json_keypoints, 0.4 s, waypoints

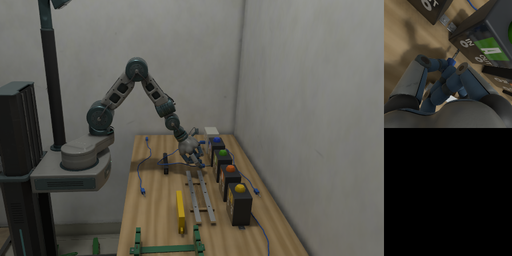R 597 149 60, 53 -2 -85, -4 -100 0, 10, tips 0 -14 156, -23 0 99, 0 15 159, 10 0 138. Base. Camera 373 -1263 770, 12 93 -34, 99 -11 4
{"arm": {"points": [532.5, 151.7, 161.7, 597.2, 164.3, 60.3, 596.0, 134.2, 60.3], "thumb": [0.0, -13.9, 156.4], "index": [-23.0, 0.0, 98.7], "middle": [0.0, 15.2, 158.6], "ring": [9.9, 0.0, 138.2]}, "base": [0.0, 0.0, 0.000]}

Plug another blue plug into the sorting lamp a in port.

{"arm": {"points": [539.1, 153.9, 161.6, 604.4, 159.8, 60.7, 603.1, 139.8, 60.6], "thumb": [0.0, 0.5, 148.4], "index": [-23.3, 0.0, 98.9], "middle": [0.0, -4.4, 148.3], "ring": [11.5, 0.0, 137.1]}, "base": [0.1, 0.0, -0.001]}
